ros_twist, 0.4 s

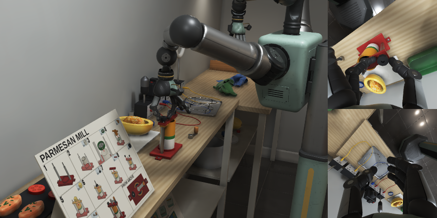R 456 -499 321, 0 0 -100, -90 44 0, 24, tips 0 -22 144, 23 20 146, 0 20 146, -23 19 146. L 421 300 168, -1 0 -100, 43 90 0, 28, tips 0 24 145, 23 -102 129, 0 -22 146, -23 -103 129. Base. Camera -343 1678 697, 46 -83 -30, -87 -50 5

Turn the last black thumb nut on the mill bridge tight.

right_twist: {linear: {x: 0.000, y: 0.000, z: 0.000}, angular: {x: 0.00, y: 0.00, z: 0.00}}
right_gripper: {position: 0.024}
right_thumb: {thumb_x: 0.000, thumb_y: 0.000, thumb_z: 0.000}
right_index: {index_x: 0.000, index_y: 0.000, index_z: 0.000}
right_middle: {middle_x: 0.000, middle_y: 0.000, middle_z: 0.000}
right_ring: {ring_x: 0.000, ring_y: 0.000, ring_z: 0.000}
left_twist: {linear: {x: -0.001, y: 0.002, z: 0.001}, angular: {x: -0.02, y: 0.00, z: -1.44}}
left_gripper: {position: 0.009}
left_thumb: {thumb_x: 0.000, thumb_y: -0.013, thumb_z: -0.006}
left_index: {index_x: 0.000, index_y: 0.008, index_z: 0.007}
left_middle: {middle_x: 0.000, middle_y: 0.022, middle_z: -0.008}
left_ring: {ring_x: 0.000, ring_y: 0.008, ring_z: 0.007}
cmd_vel: {linear: {x: 0.000, y: 0.000}, angular: {z: 0.000}}
